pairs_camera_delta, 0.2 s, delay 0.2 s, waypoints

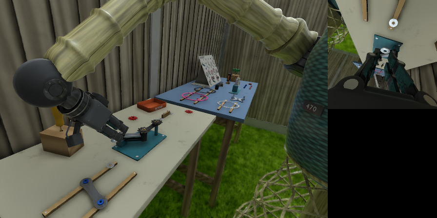R -140 64 489, 32 48 82, -85 -24 47, 23. Camera 369, 6 -92 -38

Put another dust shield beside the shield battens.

position x=-31 y=+60 z=-21 rotation rx=-0.2 ry=-0.5 rz=-0.2 grip=-2
